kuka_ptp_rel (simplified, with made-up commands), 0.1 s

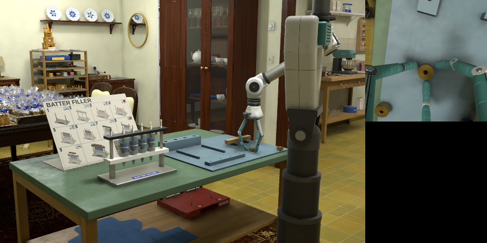R joints 89 94 -122 105 -100 58 -127, 303 -492 23, 0 0 -100, 77 -64 0, 40, tips 0 -26 200, 23 13 200, -23 14 200. Torso joints 458. Base. Camera -200 1322 507, 42 -89 -19, -90 -43 0

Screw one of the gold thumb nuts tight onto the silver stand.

GRIP(31.2)
SET_thumb({thumb_x 0.0, thumb_y 2.0, thumb_z 0.0})
SET_index({index_x -2.0, index_y -1.0, index_z 0.0})
SET_middle({middle_x 2.0, middle_y -1.0, middle_z 0.0})
